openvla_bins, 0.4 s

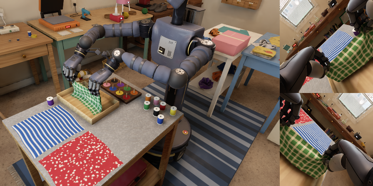R -367 -72 1097, -18 88 45, -44 33 -83, 0, tips 16 45 122, 21 58 125, 4 54 124, -13 52 122, -27 54 109. L -228 -5 1019, -19 87 45, 74 -18 65, 0, tips 16 -46 121, 21 -58 125, 4 -56 124, -13 -53 122, -28 -55 109. Base. Camera 1525, 7 -80 -59

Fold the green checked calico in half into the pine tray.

124 108 98 120 120 129 0 128 128 128 128 128 128 128 128 128 128 128 128 128 128 128 123 108 96 120 128 136 0 128 128 128 128 128 128 128 128 128 128 128 128 128 128 128 128 128 128
